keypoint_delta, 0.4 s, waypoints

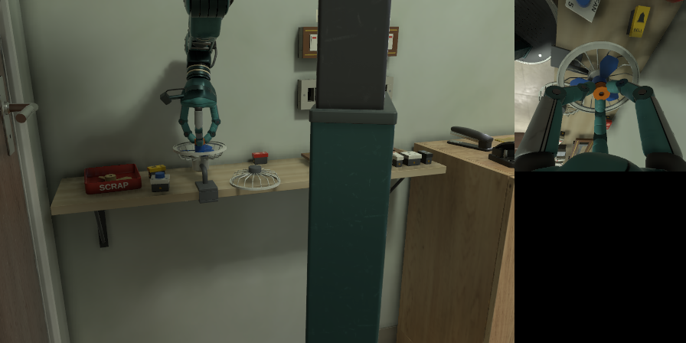R -153 254 1166, -3 99 11, -8 -12 99, 19, tips 0 -17 151, 17 10 152, -14 8 151. Base. Camera 365, 0 28 96, 100 1 0

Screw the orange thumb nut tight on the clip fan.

R484499502497500515555501482t500525485i465480472m532482475 B500500500
